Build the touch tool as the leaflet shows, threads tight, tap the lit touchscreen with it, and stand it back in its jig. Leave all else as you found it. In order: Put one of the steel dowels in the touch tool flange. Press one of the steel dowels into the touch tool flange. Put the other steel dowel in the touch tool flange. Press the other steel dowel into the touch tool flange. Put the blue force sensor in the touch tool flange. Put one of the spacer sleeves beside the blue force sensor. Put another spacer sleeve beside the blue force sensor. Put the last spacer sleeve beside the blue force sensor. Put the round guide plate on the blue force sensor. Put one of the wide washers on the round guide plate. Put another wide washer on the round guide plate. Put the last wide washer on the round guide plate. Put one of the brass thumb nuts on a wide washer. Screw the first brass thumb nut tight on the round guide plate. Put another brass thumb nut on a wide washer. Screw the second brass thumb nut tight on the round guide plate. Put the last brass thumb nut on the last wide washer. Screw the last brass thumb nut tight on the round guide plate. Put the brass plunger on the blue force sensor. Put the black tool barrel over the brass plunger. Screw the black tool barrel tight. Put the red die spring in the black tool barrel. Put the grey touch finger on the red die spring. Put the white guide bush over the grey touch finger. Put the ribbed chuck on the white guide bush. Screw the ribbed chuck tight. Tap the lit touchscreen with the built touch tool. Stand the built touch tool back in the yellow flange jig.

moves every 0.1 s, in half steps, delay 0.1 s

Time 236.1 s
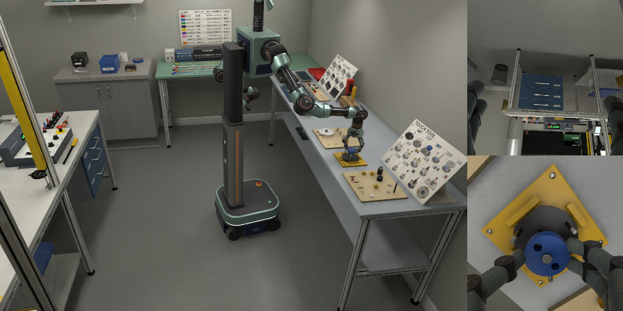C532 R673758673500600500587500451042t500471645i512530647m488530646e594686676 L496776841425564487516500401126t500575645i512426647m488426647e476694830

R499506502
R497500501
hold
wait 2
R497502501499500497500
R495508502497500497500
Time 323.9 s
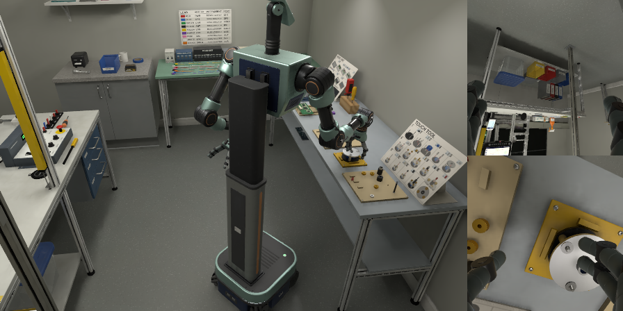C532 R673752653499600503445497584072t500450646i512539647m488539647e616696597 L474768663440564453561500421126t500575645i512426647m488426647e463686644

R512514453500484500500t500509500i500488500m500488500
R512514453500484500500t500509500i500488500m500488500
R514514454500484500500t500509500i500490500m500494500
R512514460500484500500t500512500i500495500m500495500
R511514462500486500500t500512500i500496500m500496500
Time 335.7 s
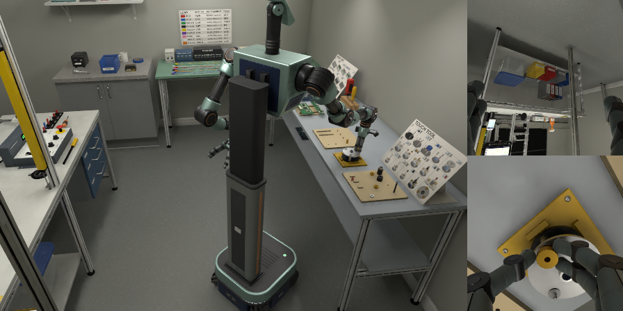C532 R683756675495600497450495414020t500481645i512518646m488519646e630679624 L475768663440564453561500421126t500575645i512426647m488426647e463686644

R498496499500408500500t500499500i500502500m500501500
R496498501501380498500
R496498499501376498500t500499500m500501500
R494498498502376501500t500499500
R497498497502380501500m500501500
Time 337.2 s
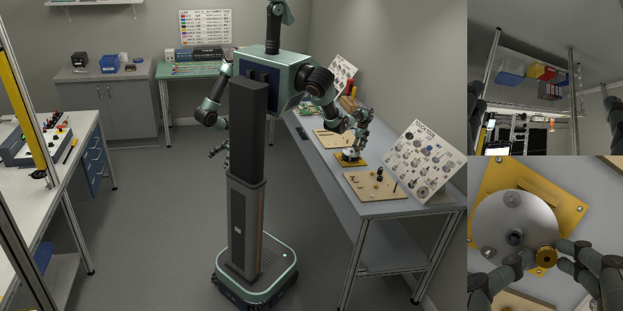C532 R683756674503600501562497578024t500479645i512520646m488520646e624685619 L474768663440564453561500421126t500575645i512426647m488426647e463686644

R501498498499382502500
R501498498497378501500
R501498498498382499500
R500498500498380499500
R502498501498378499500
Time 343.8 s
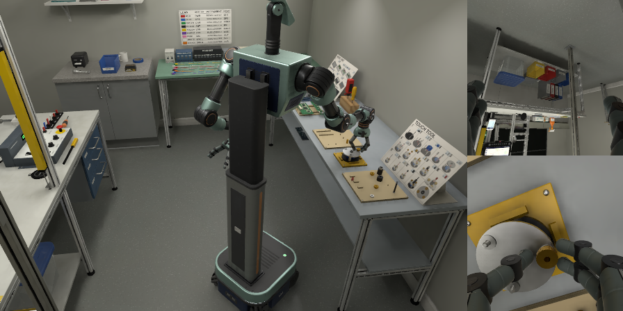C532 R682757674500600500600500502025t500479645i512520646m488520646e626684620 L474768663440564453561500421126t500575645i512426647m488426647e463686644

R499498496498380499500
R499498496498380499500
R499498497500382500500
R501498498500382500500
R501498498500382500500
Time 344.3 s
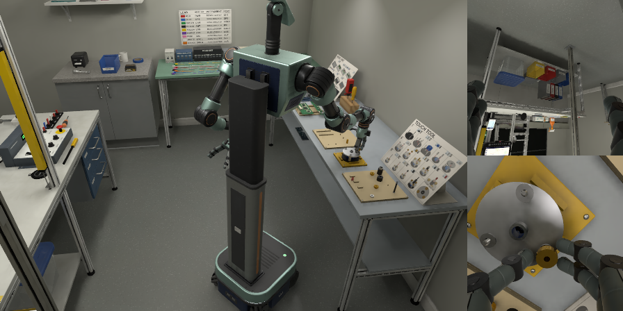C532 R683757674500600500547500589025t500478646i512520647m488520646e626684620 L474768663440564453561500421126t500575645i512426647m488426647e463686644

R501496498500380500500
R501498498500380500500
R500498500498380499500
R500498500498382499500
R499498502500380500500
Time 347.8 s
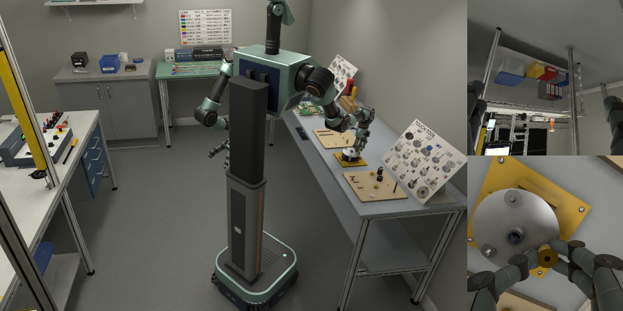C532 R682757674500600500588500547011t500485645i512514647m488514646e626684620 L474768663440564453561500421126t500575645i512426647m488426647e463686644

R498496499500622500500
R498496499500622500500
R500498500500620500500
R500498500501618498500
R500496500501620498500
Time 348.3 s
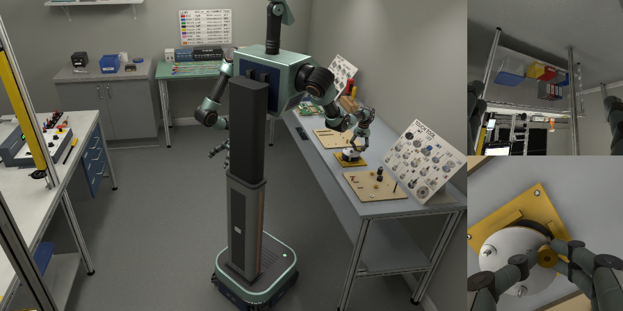C532 R683757674500600500583499445011t500485645i512514647m488514646e626683620 L474768663440564453561500421126t500575645i512426647m488426647e463686644

R500498500502620501500
R500498500502620501500
R500496500500618500500
R501496498500618500500t500508497i500493498m500495498
R501498498500618500500t500501500i500499500m500499500
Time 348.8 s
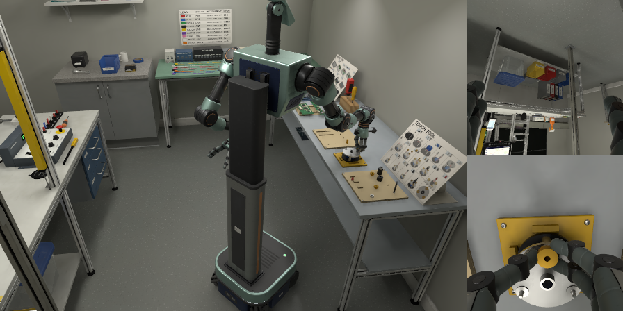C532 R683757675500600500493500400012t500485645i512514647m488514646e626683621 L475768663440564453561500421126t500575645i512426647m488426647e463686644

R499498497501600498500t500498500i500501500m500501500
R499498497501554498500t500497500i500503500m500503500
Rt500496499i500504499m500503499
R498498499t500496500i500506500m500505500
Rm500503500
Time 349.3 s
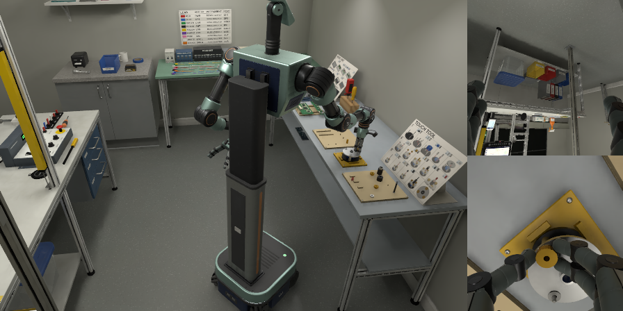C532 R683757674501600500449500414020t500481645i512518647m488518646e626683621 L474768663440564453561500421126t500575645i512426647m488426647e463686644

Ri500503500
R498498499500494500500i500501500m500501501
R498498499500458500500
R496498499500414500500m500501500
R497498497500388500500
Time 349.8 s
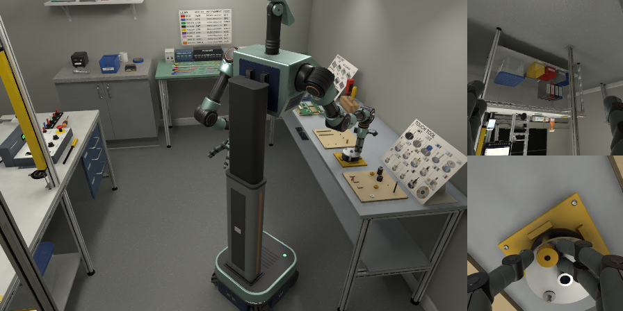C532 R683757675501600500486500401024t500479646i512521647m488520647e626683621 L474768663440564453561500421126t500575645i512426647m488426647e463686644

R497498497500380500500
R499498497498378499500
R496498499498380499500
R496498499500382500500
R497498497500382500500
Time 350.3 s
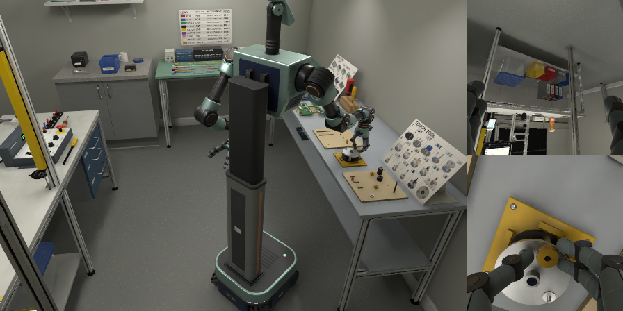C532 R682757675501600500574499433025t500479646i512521647m488520646e625684620 L474768663440564453561500421126t500575645i512426647m488426647e463686644

R499498496500382500500
R499498496498380499500
R499498496498380499500
R499498497500378500500
R499498497499382502500t500499500
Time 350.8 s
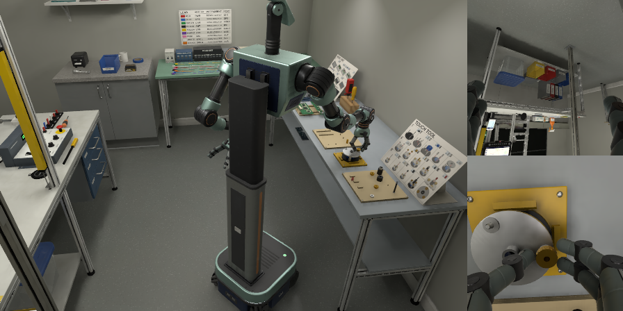C532 R683757674501600500595499531024t500479646i512521647m488520646e625684620 L474768663440564453561500421126t500575645i512426647m488426647e463686644

R499498497500380500500
R499498497498382499500
R501498498498380499500
R501496498500378500500
R501498498500382500500
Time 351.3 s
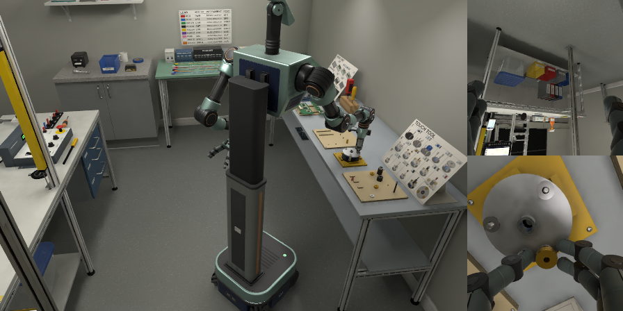C532 R683757674501600500519500598025t500478646i512521647m488520646e626684620 L474768663440564453561500421126t500575645i512426647m488426647e463686644

R501498498500380500500
R500498500500378500500
R500498500500378500500
R500498500498382499500
R500498500498380499500
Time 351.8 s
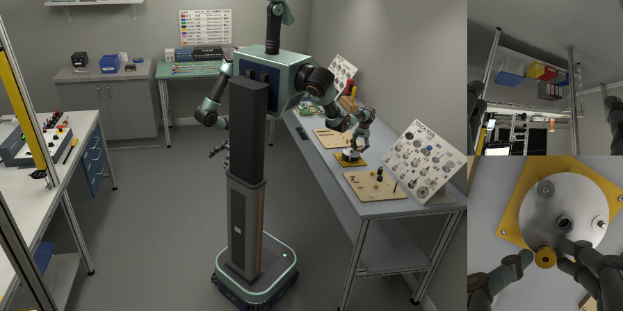C532 R683757674500600500423500564025t500478646i512521647m488520646e626683620 L474768663440564453561500421126t500575645i512426647m488426647e463686644

R500498500500380500500
R498498499500382500500
R498498499500382500500
R497498501500382500500t500501500i500499500
R500498500500408500500t500505500i500495500m500496500
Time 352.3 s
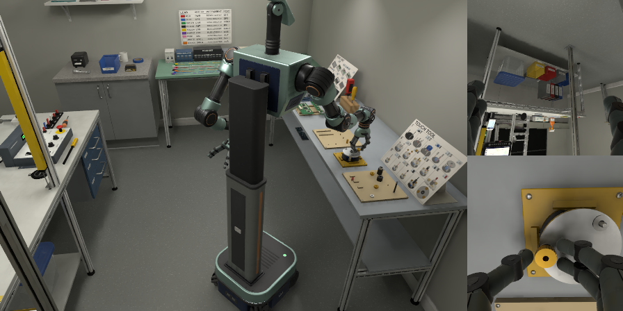C532 R683757674500600500407500464025t500478646i512520647m488520646e626683621 L474768663440564453561500421126t500575645i512426647m488426647e463686644

R498498499500454500500
Rt500505500i500495500m500496500
Rt500505500i500495500m500496500
Rt500501500i500499500m500496501
Rm500496500
Rt500505498i500495498m500498499
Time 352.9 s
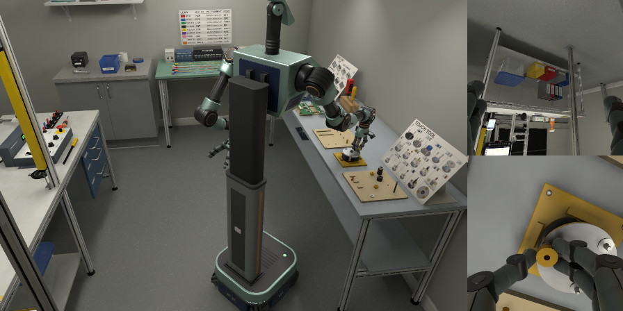C532 R683757674500600500416500446016t500483646i512516647m488515647e626683621 L474768663440564453561500421126t500575645i512426647m488426647e463686644

Rt500512495i500491496m500495497
Rt500514494i500489496m500493496
Rt500513495i500490497m500493497
R499498497501530498500m500494498
R497498497501576498500
R497498497500608500500t500512495i500490496
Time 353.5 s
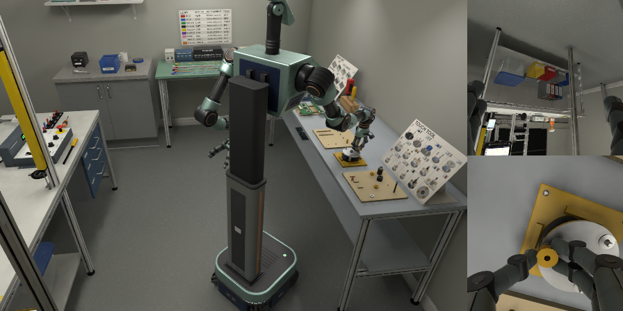C532 R683757674501600500405501468012t500485645i512514647m488514646e626683620 L475768663440564453561500421126t500575645i512426647m488426647e463686644

R497498497500616500500t500513495m500493498
R499498497500620500500t500514494i500489496
R499498497502620501500t500515494i500488496m500491497
R497496497502620501500t500516493i500488495
R497498497501620498500m500491496
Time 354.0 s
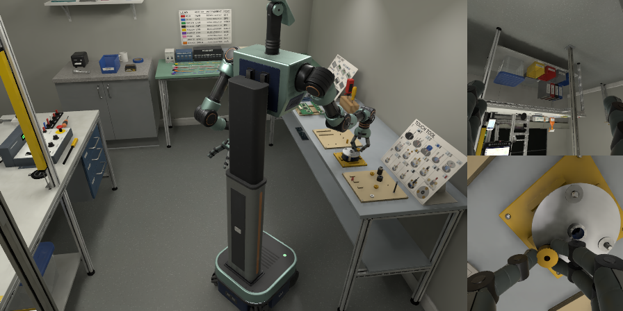C532 R683757674500600500425500566011t500485645i512514646m488513646e626683620 L474768663440564453561500421126t500575645i512426647m488426647e463686644

R496498499500620500500
R498496499502618501500
R498496499502618501500
R497498501501620498500
R497498501501622498500
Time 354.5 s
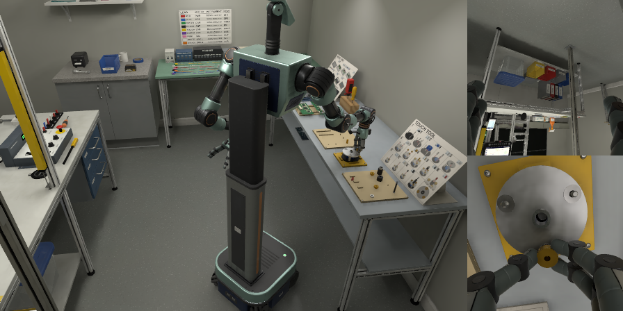C532 R683757673500600500521500598011t500485645i512514646m488513645e626684620 L475768663440564453561500421126t500575645i512426647m488426647e463686644

R497496501500622500500
R496498499502622501500
R497498501502620501500
R498496499500618500500
R498496499500618500500
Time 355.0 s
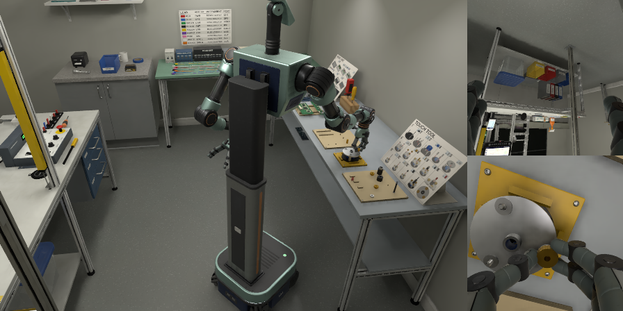C532 R682757674500600500596500529011t500485645i512514646m488513645e626684620 L474768663440564453561500421126t500575645i512426647m488426647e463686644

R500498500501620498500
R499498502501622498500
R500496500500620500500
R500498500502620501500
R500498500502622501500
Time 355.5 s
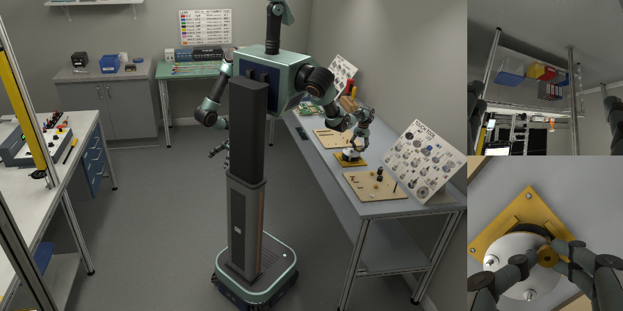C532 R683757674500600500571500430011t500486645i512514646m488514646e626683621 L474768663440564453561500421126t500575645i512426647m488426647e463686644

R501496498500618500500
R501496498500618500500
R501498498500618500500t500509497i500493498m500495498
R501498498501620498500t500501500i500499500m500499500
R499496497500602500500t500499500i500501500m500501500
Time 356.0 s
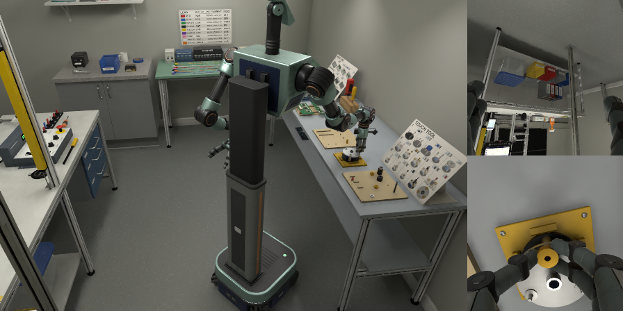C532 R683757674501600500474500404013t500485645i512515647m488514646e626683621 L474768663440564453561500421126t500575645i512426647m488426647e463686644

R499498497500560500500t500497500i500503500m500502500
Rt500497500i500504500m500504500
Rt500497500
Rm500503500
R498498499500496500500t500498499i500502499
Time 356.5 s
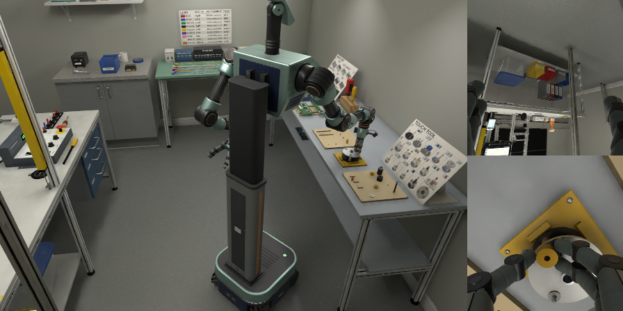C532 R683757674500600500449500414021t500481646i512519647m488518646e626683621 L474768663440564453561500421126t500575645i512426647m488426647e463686644

R496498499500462500500t500498500i500501500
R496498499500418500500i500501500m500501501
R496498499500390500500
R498498499500380500500
R496498499500380500500m500501500
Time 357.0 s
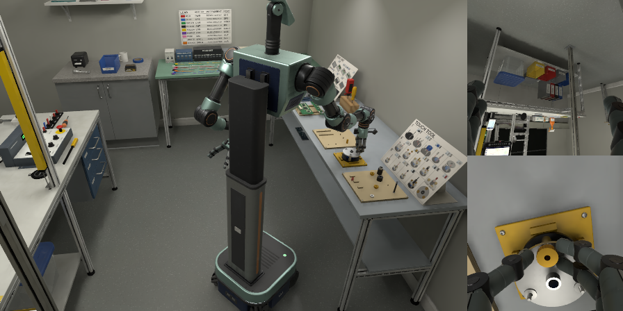C532 R683757674500600500516500401024t500479646i512520647m488520647e626683621 L474768663440564453561500421126t500575645i512426647m488426647e463686644

R497498497500378500500
R497498497500378500500
R499498497500380500500
R499498497500382500500
R499498497500380500500
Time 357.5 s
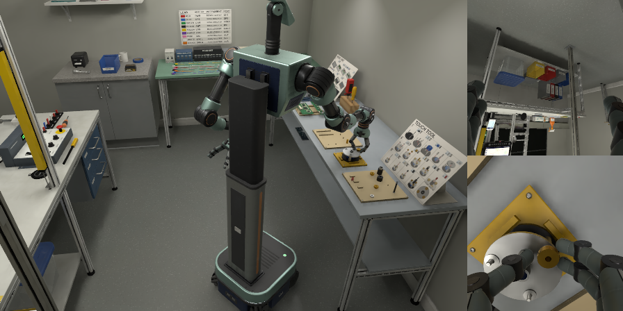C532 R682757674500600500594500467024t500479646i512520647m488521647e626683620 L474768663440564453561500421126t500575645i512426647m488426647e463686644

R499496496500382500500
R499498496500380500500
R498498495498378499500t500499500
R499498497500380500500
R501498498500382500500
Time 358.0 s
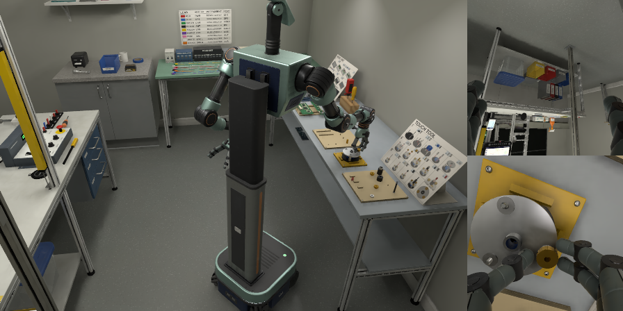C532 R683757674500600500567500574025t500478646i512520647m488521647e626684620 L474768663440564453561500421126t500575645i512426647m488426647e463686644

R501498498500380500500
R501498498500380500500
R501498498500382500500
R501498498500382500500
R500498500500380500500
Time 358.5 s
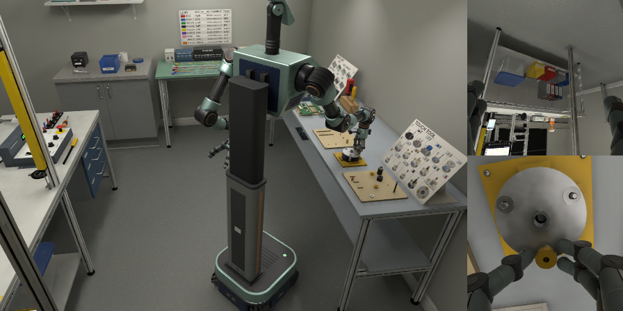C532 R683757674500600500478500598025t500478646i512520647m488521647e626683620 L474768663440564453561500421126t500575645i512426647m488426647e463686644

R500498500500382500500
R500498500501382498500
R500496500501382498500
R500498500498378499500
R500498500498378499500
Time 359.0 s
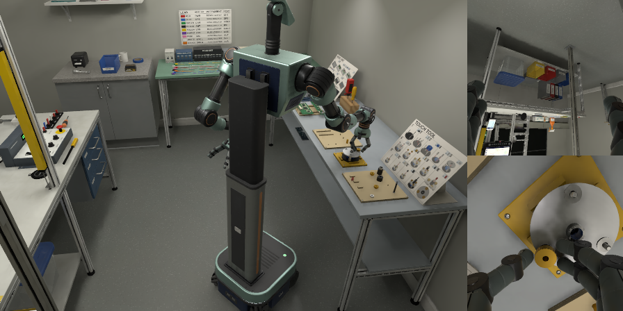C532 R684757674501600500404501528025t500478646i512520647m488521647e626683620 L474768663440564453561500421126t500575645i512426647m488426647e463686644

R497498501500382500500i500501500
R496498499500382500500
R498498499500404500500t500505500i500495500m500495500
R498498499500452500500i500495500
R498498499500486500500t500505500i500495500m500495500
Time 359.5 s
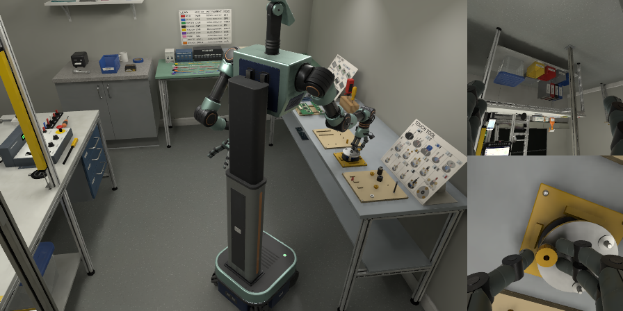C532 R683757674500600500415500447019t500482646i512517647m488518647e626683621 L474768663440564453561500421126t500575645i512426647m488426647e463686644

Rt500505500i500495500m500495500
Rt500500499i500499500m500495500
Rt500502500i500499500m500499500
Rt500508497i500494498m500496498
Rt500514495i500490496m500492496
hold
Ri500490496
R499498497500526500500
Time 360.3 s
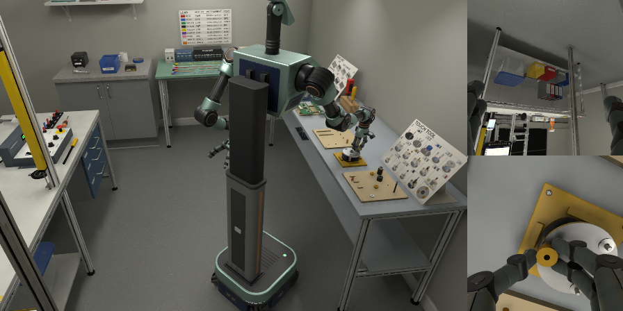C532 R683757674500600500416500446013t500484645i512515647m488513646e626683621 L475768663440564453561500421126t500575645i512426647m488426647e463686644

R499498496500570500500m500494498
R499498496500604500500
R497498497500616500500
R497498497500618500500t500514494i500489496m500492497
R497498497500618500500t500516493i500488496m500490497
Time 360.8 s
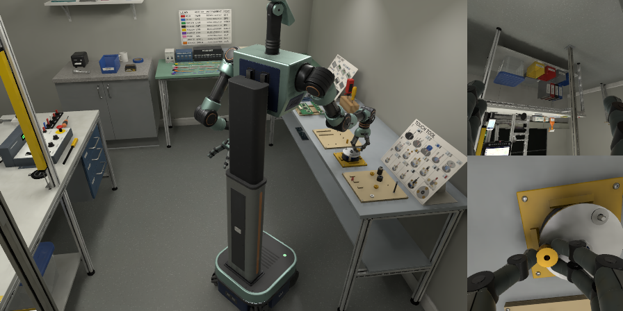C532 R684757674500600500402500518012t500484645i512515646m488513646e626683621 L475768663440564453561500421126t500575645i512426647m488426647e463686644

R497498497501618498500
R496498499501622498500t500516493
R496498499502620501500i500488495m500490496
R496498499502620501500
R496498499502620501500
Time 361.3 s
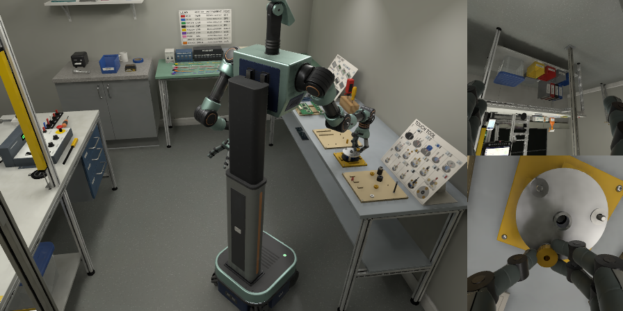C532 R683757673500600500478500597011t500485645i512514646m488512646e626683620 L474768663440564453561500421126t500575645i512426647m488426647e463686644

R496498501500620500500
R496498501500620500500
R496498501501618498500
R497498501501618498500
R497498503502622501500
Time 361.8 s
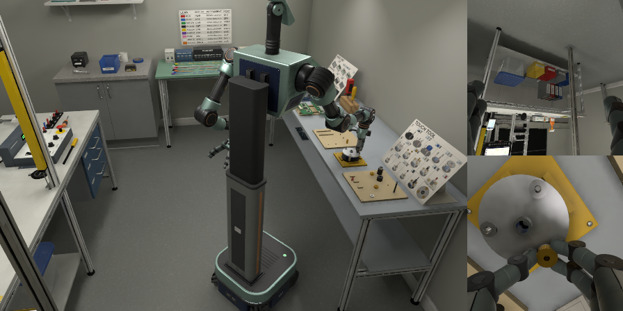C532 R683757673501600500566500575011t500485645i512514646m488512646e625684620 L475768663440564453561500421126t500575645i512426647m488426647e463686644

R497498503502622501500
R497498501502620501500
R499498502500620500500
R499498502500618500500
R499498502501620498500
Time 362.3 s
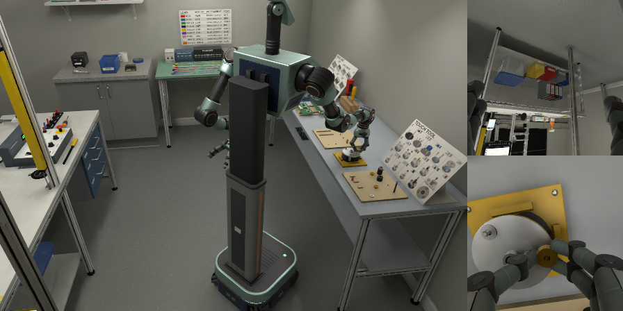C532 R682757674500600500597500478011t500485645i512514646m488512646e626683621 L474768663440564453561500421126t500575645i512426647m488426647e463686644

R500498500501618498500
R500498500500620500500
R503498499502618501500
R503498499503620499500
R501498498501620498500t500510496i500493498m500494498
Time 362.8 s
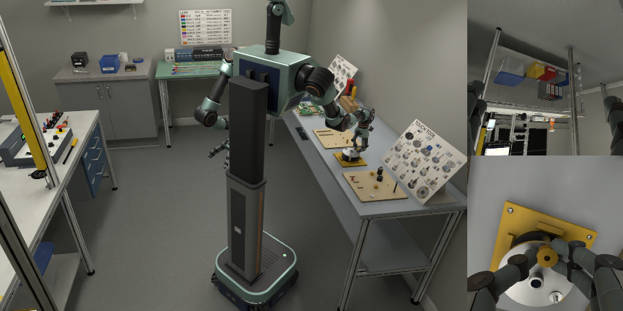C532 R683757675500600500528500404011t500485645i512514646m488513646e626683621 L474768663440564453561500421126t500575645i512426647m488426647e463686644

R501498498500622500500t500502500i500499500m500499500
R501498498500606500500t500499500i500501500m500501500
R499498496500564500500t500498500i500502500m500502500
R499498497500522500500t500497499i500504499m500503499
Rt500496500i500504500m500504500
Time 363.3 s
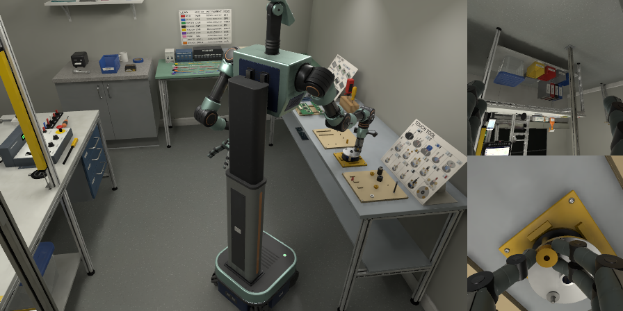C532 R683757674501600500449500414017t500482646i512516646m488515646e626683621 L474768663440564453561500421126t500575645i512426647m488426647e463686644

Rt500497500i500503500
R499498497500498500500t500498500m500503500
R497498497500466500500i500501500m500502500
R496498499500420500500t500499500i500501500m500502500
R496498499500390500500i500501500
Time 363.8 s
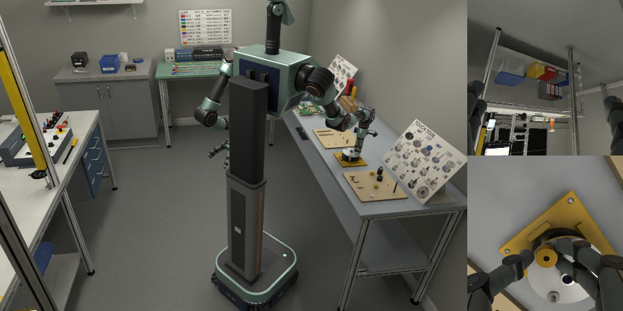C532 R683757674501600500464500407023t500479645i512519646m488519646e626683621 L474768663440564453561500421126t500575645i512426647m488426647e463686644

R498498499500382500500
R496498499500380500500
R498498499500382500500
R497498497500380500500
R499498497498380499500
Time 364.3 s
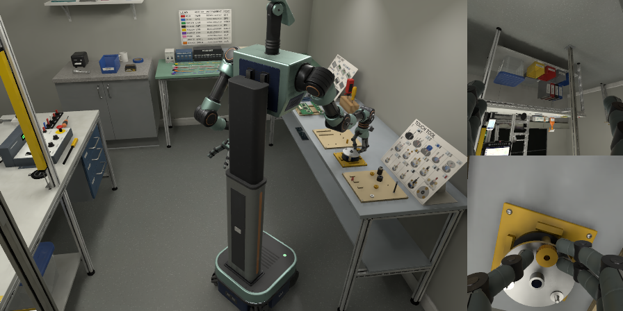C532 R683757675500600500563500422024t500479645i512520646m488520646e626683620 L474768663440564453561500421126t500575645i512426647m488426647e463686644

R497498497498380499500
R499498497500380500500
R499498496500382500500
R499498496500382500500
R498500495500378500500
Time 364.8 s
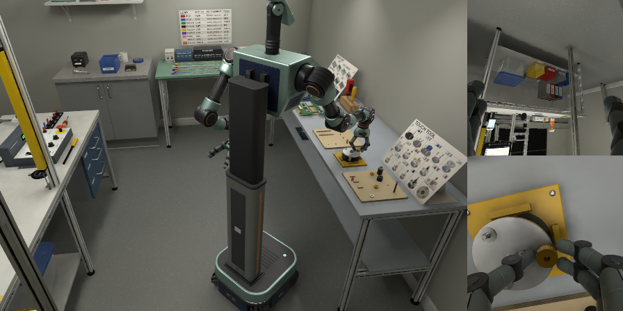C532 R683757674501600500599499517024t500479645i512520646m488520646e626684620 L474768663440564453561500421126t500575645i512426647m488426647e463686644

R499498497500380500500
R501498498498380499500
R501498498498382499500
R501498498500380500500
R501498498500380500500
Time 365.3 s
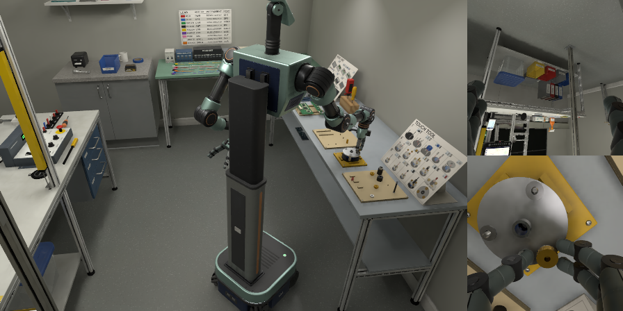C532 R683757674501600500534500594024t500479645i512520646m488520646e626684620 L474768663440564453561500421126t500575645i512426647m488426647e463686644

R501498498500378500500
R500498500498380499500
R500498500498382499500
R500498500500380500500
R500498500500380500500
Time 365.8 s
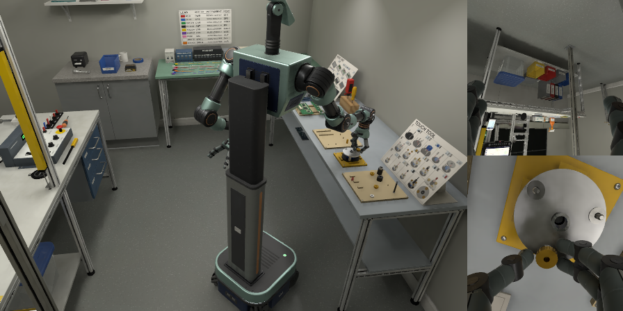C532 R683757674501600500434501575024t500479645i512520646m488520646e626683620 L474768663440564453561500421126t500575645i512426647m488426647e463686644

R500498500500380500500
R498498499500382500500
R496500499498380499500
R498498499498380499500
R497498501500404500500t500505500i500496500m500496500
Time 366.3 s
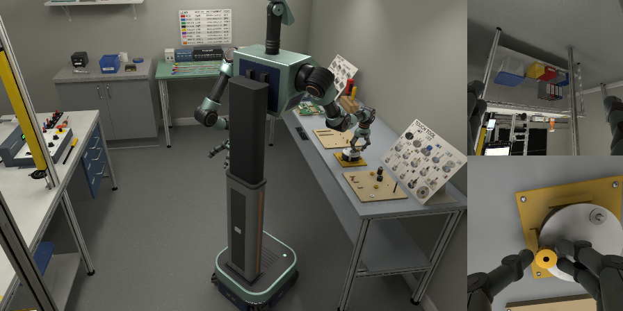C532 R683757674501600500403501478024t500479645i512520646m488520646e626683621 L474768663440564453561500421126t500575645i512426647m488426647e463686644

R498498499500446500500
Rt500505500i500496500
R499498497t500499500i500496500m500496500
Rt500499500i500496501
Ri500495500m500499500
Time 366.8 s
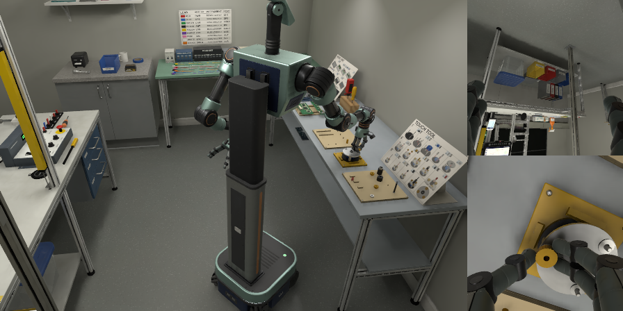C532 R683757674500600500416500446017t500481646i512515647m488515646e626683621 L474768663440564453561500421126t500575645i512426647m488426647e463686644

Rt500513495i500493497m500494497
Rt500525488i500485492m500485493
Rt500531484i500480490m500480491
Rt500523489i500484493m500484494
R499496497500522500500
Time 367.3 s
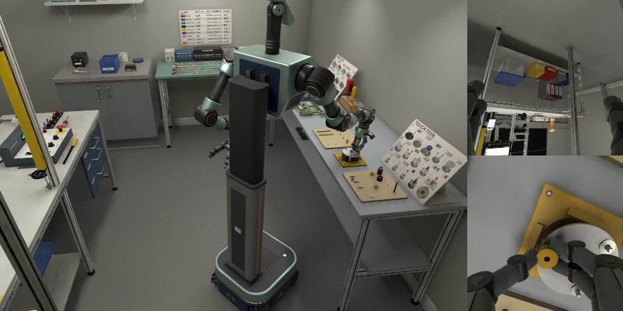C532 R683757674500600500416500446011t500486644i512513646m488513645e626683621 L475768663440564453561500421126t500575645i512426647m488426647e463686644

R497496497500566500500i500483493
R497496497503600499500m500484493
R499498497503614499500
R499498497500618500500t500524488i500481491m500482492
R499496497500618500500t500527485i500479489m500479490
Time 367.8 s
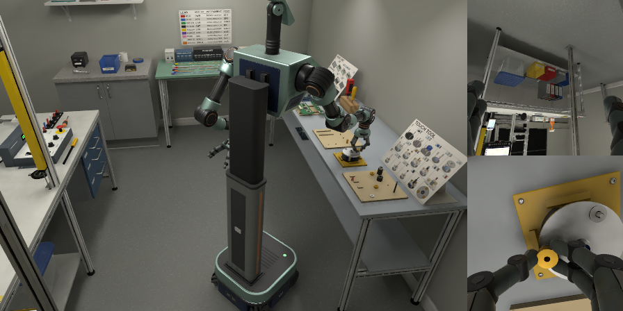C532 R683757674500600500403500524010t500486644i512513646m488513645e626683620 L474768663440564453561500421126t500575645i512426647m488426647e463686644

R498496499500620500500t500528484i500477489m500478490
R497498497501618498500t500529483i500476488m500477489
R496496499501618498500
R496496499502616501500
R498496499502620501500
